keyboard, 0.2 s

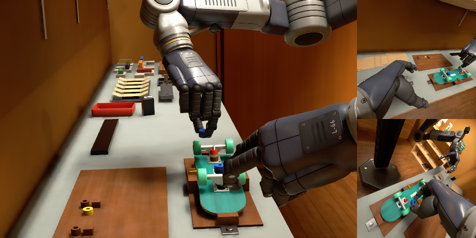R 36 245 865, 0 100 0, 51 0 -86, 5, tips 16 33 124, 16 61 125, 7 44 64, -10 42 58, -21 41 52. L 111 210 544, -2 70 71, 100 0 3, 91, tips 15 6 124, 24 -100 125, 6 -101 125, -10 -40 66, -21 -39 59. Base. Camera 331, -1 26 97, 100 3 0

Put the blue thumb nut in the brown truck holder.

R> a8 e8 x5
